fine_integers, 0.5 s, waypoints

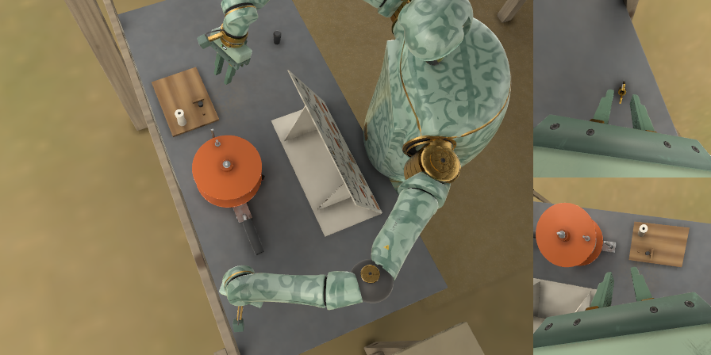R 598 -46 252, 24 24 -94, 71 -70 0, 31. L 517 522 45, -1 1 -100, 95 -30 -1, 30. Base. Camera 478 647 1276, -1 -36 -93, -100 -3 2
59847,-4634,25243,-27416,-11489,-4856,3104,51678,52177,4548,-25234,-18584,21,3042,0,0,0

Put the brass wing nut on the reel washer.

59839,-4628,25249,-27415,-11487,-4856,3104,51648,52181,730,-24886,-19125,-54,3042,-2,-10,-1
